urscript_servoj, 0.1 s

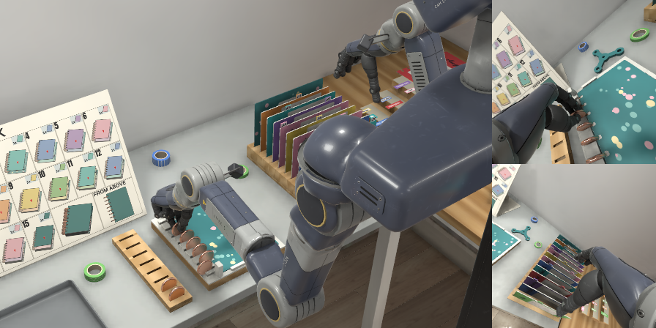R joints 13 37 -10 115 9 -115 3, 482 -220 1127, 0 0 -100, 100 0 0, 96, tips 15 -12 123, 21 106 124, 4 106 125, -13 107 122, -28 104 102. L joints -1 20 -3 75 -2 -57 4, 576 178 858, 0 1 -100, -100 0 0, 0, tips 14 -40 124, 23 -55 125, 6 -55 125, -10 -42 56, -22 -42 51. Torso joints 692. Base. Camera -527 851 2049, 62 -48 -62, -59 -81 3
servoj([0.2342, 0.6516, -0.1748, 2.0126, 0.1557, -2.0018, 0.0536]) # right
rq_move(0) # right
set_thumb([0.015, -0.012, 0.123]) # right
set_index([0.021, 0.106, 0.124]) # right
set_middle([0.004, 0.106, 0.125]) # right
set_ring([-0.013, 0.107, 0.122]) # right
set_little([-0.028, 0.104, 0.102]) # right
servoj([-0.0124, 0.3423, -0.0484, 1.3055, -0.0336, -0.9990, 0.0716]) # left
rq_move(255) # left
set_thumb([0.014, -0.040, 0.124]) # left
set_index([0.023, -0.055, 0.125]) # left
set_middle([0.006, -0.055, 0.125]) # left
set_ring([-0.010, -0.042, 0.056]) # left
set_little([-0.022, -0.042, 0.051]) # left
set_torso([0.692])
set_base([0.000, 0.000, 0.0000])

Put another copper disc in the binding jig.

servoj([-0.0106, 0.3418, -0.0477, 1.2974, -0.0317, -0.9917, 0.0686]) # left
rq_move(254) # left
set_thumb([0.017, -0.057, 0.118]) # left
set_index([0.022, -0.047, 0.122]) # left
set_middle([0.005, -0.046, 0.121]) # left
set_ring([-0.011, -0.042, 0.056]) # left
set_little([-0.021, -0.041, 0.051]) # left
set_base([0.000, 0.000, 0.0003])
